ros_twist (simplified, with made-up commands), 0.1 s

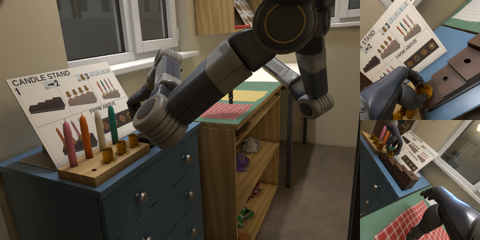R 437 -330 842, 27 14 -95, 84 45 31, 96, tips 15 -12 123, 21 106 124, 4 106 125, -13 107 122, -28 104 102. L 552 31 835, 2 3 -100, -100 -1 -2, 19, tips 15 -29 124, 26 -65 126, 7 -61 125, -10 -43 56, -22 -42 51. Base. Camera -28 791 1121, 48 -83 -29, -87 -48 -8

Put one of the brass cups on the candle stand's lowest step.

right_twist: {linear: {x: 0.000, y: 0.000, z: 0.000}, angular: {x: 0.00, y: 0.00, z: 0.00}}
right_gripper: {position: 0.096}
right_thumb: {thumb_x: 0.000, thumb_y: 0.000, thumb_z: 0.000}
right_index: {index_x: 0.000, index_y: 0.000, index_z: 0.000}
right_middle: {middle_x: 0.000, middle_y: 0.000, middle_z: 0.000}
right_ring: {ring_x: 0.000, ring_y: 0.000, ring_z: 0.000}
right_little: {little_x: 0.000, little_y: 0.000, little_z: 0.000}
left_twist: {linear: {x: 0.003, y: 0.001, z: -0.017}, angular: {x: 0.00, y: 0.00, z: 0.00}}
left_gripper: {position: 0.004}
left_thumb: {thumb_x: 0.000, thumb_y: 0.000, thumb_z: 0.000}
left_index: {index_x: 0.000, index_y: 0.000, index_z: 0.000}
left_middle: {middle_x: 0.000, middle_y: 0.000, middle_z: 0.000}
left_ring: {ring_x: 0.000, ring_y: 0.000, ring_z: 0.000}
left_little: {little_x: 0.000, little_y: 0.000, little_z: 0.000}
cmd_vel: {linear: {x: 0.000, y: 0.000}, angular: {z: 0.00}}
